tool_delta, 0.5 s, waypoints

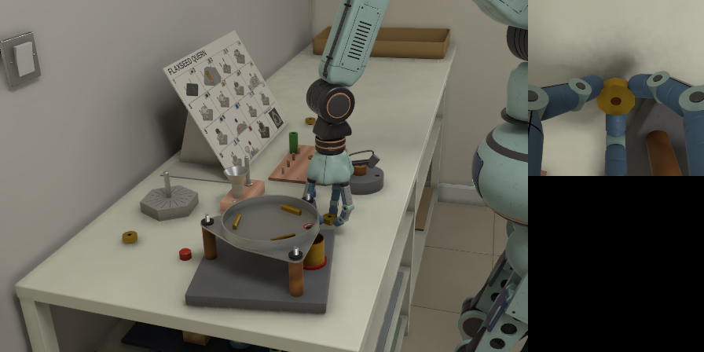R 109 611 1130, 0 100 0, -36 0 -93, 25, tips 0 -20 146, 17 10 146, -18 10 146. Base. Camera 647, -2 41 91, 100 5 0

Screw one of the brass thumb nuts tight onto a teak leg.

R494503476500500499485t500512494i484491492m517489490
